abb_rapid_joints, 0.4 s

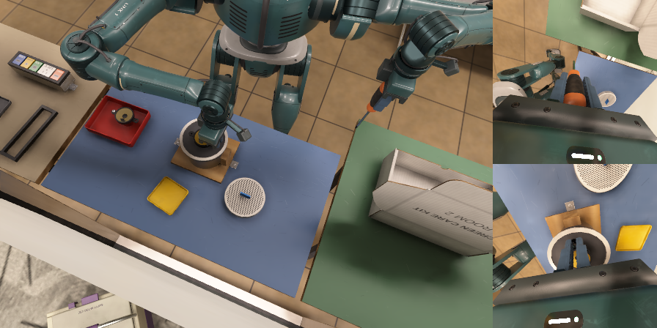R joints 85 31 -90 115 -95 90 7, 376 -75 125, 0 -1 -100, 97 -23 0, 8. L joints 136 82 -106 135 -65 106 135, 274 310 286, -1 0 -100, 99 -17 -1, 29. Torso joints 388. Base. Camera 754 24 903, -39 -1 -92, -16 99 5
T_ROB_R: MoveAbsJ [84.9,30.8,-90.2,114.8,-95.0,89.6,7.4], vmax, fine, tool0;
T_ROB_R: g_MoveTo 7.5;
T_ROB_L: MoveAbsJ [136.0,82.3,-106.5,134.6,-64.5,106.4,135.3], vmax, fine, tool0;
T_ROB_L: g_MoveTo 28.8;
Set_torso [387.9];
Set_base [0.0,0.0,0.0];

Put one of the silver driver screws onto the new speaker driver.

T_ROB_R: MoveAbsJ [84.6,30.5,-90.4,114.6,-95.4,89.4,7.5], vmax, fine, tool0;
T_ROB_R: g_MoveTo 5.6;
T_ROB_L: MoveAbsJ [136.0,82.3,-106.5,134.5,-64.5,106.5,135.2], vmax, fine, tool0;
T_ROB_L: g_MoveTo 0.0;
